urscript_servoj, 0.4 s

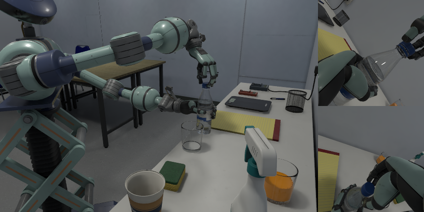R joints 104 15 -94 54 65 -109 104, 692 -205 218, 0 0 -100, 30 -95 0, 37, tips 15 20 124, 24 72 126, 6 72 125, -10 40 66. L joints 57 -5 -62 52 11 -1 125, 690 -237 104, 8 -100 -1, -100 -8 2, 24, tips 16 -34 122, 21 -79 125, 4 -68 124, -13 -75 121. Torso joints 325. Camera 307 -1018 451, 22 91 -35, 97 -24 -2
servoj([1.8162, 0.2579, -1.6423, 0.9494, 1.1347, -1.9007, 1.8177]) # right
rq_move(156) # right
set_thumb([0.015, 0.020, 0.124]) # right
set_index([0.024, 0.072, 0.126]) # right
set_middle([0.006, 0.072, 0.125]) # right
set_ring([-0.010, 0.040, 0.066]) # right
servoj([0.9907, -0.0890, -1.0887, 0.9125, 0.1948, -0.0180, 2.1812]) # left
rq_move(190) # left
set_thumb([0.016, -0.034, 0.122]) # left
set_index([0.021, -0.079, 0.125]) # left
set_middle([0.004, -0.068, 0.124]) # left
set_ring([-0.013, -0.075, 0.121]) # left
set_torso([0.325])

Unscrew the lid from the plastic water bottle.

servoj([1.8074, 0.2593, -1.6425, 0.9494, 1.1306, -1.8941, 1.8202]) # right
rq_move(166) # right
set_thumb([0.014, 0.022, 0.124]) # right
set_index([0.024, 0.071, 0.125]) # right
set_middle([0.006, 0.071, 0.125]) # right
set_ring([-0.010, 0.040, 0.067]) # right
servoj([0.9884, -0.0924, -1.0873, 0.9049, 0.1942, -0.0144, 2.1803]) # left
rq_move(230) # left
set_thumb([0.017, -0.047, 0.117]) # left
set_index([0.021, -0.074, 0.125]) # left
set_middle([0.004, -0.062, 0.122]) # left
set_ring([-0.013, -0.073, 0.121]) # left
